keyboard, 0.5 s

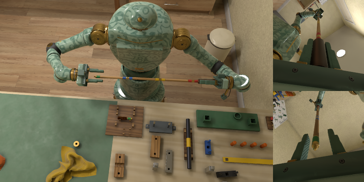R -183 1043 634, 100 -1 -6, 6 -23 97, 42. L 342 1037 600, -100 1 6, -5 -76 -65, 25. Base. Camera 1295, 0 89 46, 100 0 0

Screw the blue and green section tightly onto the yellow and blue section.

R> k62 e1 j4 L> s1 i62 l3 x25
